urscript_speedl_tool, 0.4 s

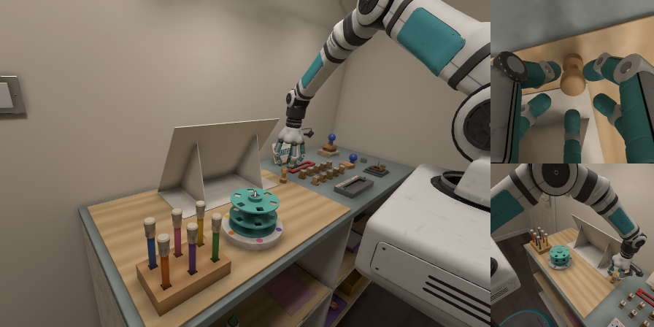R 194 324 906, -3 100 -1, -45 -2 -89, 46, tips 0 -31 147, 29 -10 146, 18 25 146, -18 25 146, -30 -10 146. Base. Camera 420, 3 35 94, 100 -8 0

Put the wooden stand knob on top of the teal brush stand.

speedl(in_tool([-0.002, 0.006, 0.054, 0.00, 0.00, 0.00]), a=5)
rq_move(180)
set_thumb([0.000, 0.000, 0.000])
set_index([0.000, 0.000, 0.000])
set_middle([0.000, 0.000, 0.000])
set_ring([0.000, 0.000, 0.000])
set_little([0.000, 0.000, 0.000])
set_base([0.000, 0.000, 0.000])
